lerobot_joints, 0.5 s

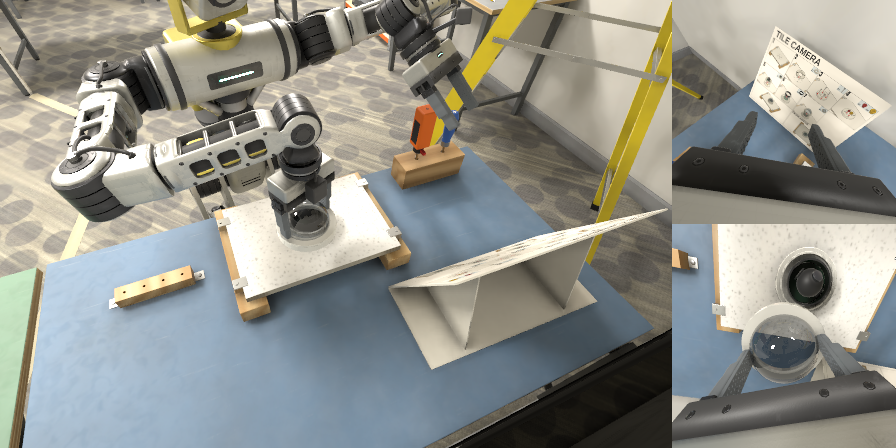R joints 94 16 -81 94 -86 99 -116, 418 -14 203, 0 0 -100, -25 97 0, 90. L joints 129 68 -102 129 67 -90 -102, 453 304 339, 72 27 -64, 34 -94 0, 72. Torso joints 406. Base. Camera 814 -197 705, -54 34 -77, 53 85 1
{"right_j1.pos": 93.7, "right_j2.pos": 16.5, "right_j3.pos": -81.1, "right_j4.pos": 94.0, "right_j5.pos": -85.8, "right_j6.pos": 99.5, "right_j7.pos": -116.1, "right_grip.pos": 81, "left_j1.pos": 128.8, "left_j2.pos": 67.8, "left_j3.pos": -102.4, "left_j4.pos": 129.2, "left_j5.pos": 66.9, "left_j6.pos": -90.0, "left_j7.pos": -102.3, "left_grip.pos": 65, "t1.pos": 406.3, "forward.pos": 0.0, "left.pos": 0.0, "turn_left.pos": 0.0}

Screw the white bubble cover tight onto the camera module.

{"right_j1.pos": 92.7, "right_j2.pos": 5.8, "right_j3.pos": -82.3, "right_j4.pos": 90.9, "right_j5.pos": -87.3, "right_j6.pos": 97.6, "right_j7.pos": -118.1, "right_grip.pos": 72, "left_j1.pos": 128.8, "left_j2.pos": 67.9, "left_j3.pos": -102.4, "left_j4.pos": 129.2, "left_j5.pos": 66.9, "left_j6.pos": -90.0, "left_j7.pos": -102.3, "left_grip.pos": 65, "t1.pos": 406.3, "forward.pos": -0.1, "left.pos": -0.1, "turn_left.pos": 0.0}
